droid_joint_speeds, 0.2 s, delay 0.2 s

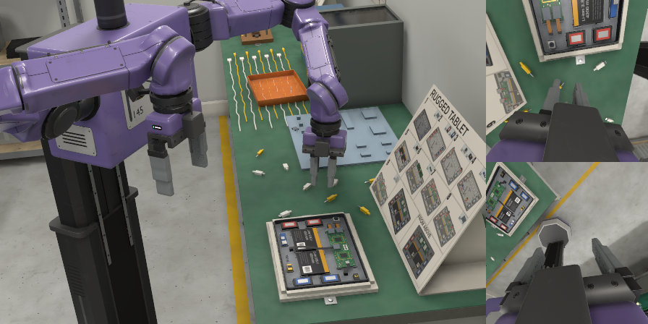R joints 153 66 48 129 -27 -110 89, 370 -249 333, 0 0 -100, 0 -100 0, 94. L joints 92 62 66 118 63 79 138, 413 221 81, -4 -9 -99, -97 -25 6, 28. Torso joints 818. Base. Camera 1003 -1065 882, -47 75 -46, 87 49 -8

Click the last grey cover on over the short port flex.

[0.00, 0.00, 0.00, 0.00, 0.00, 0.00, 0.00, 0.00, 0.12, 1.03, -0.14, 0.15, -0.07, 0.28, -1.46, 0.70, 0.000, 0.000, 0.000, 0.00]
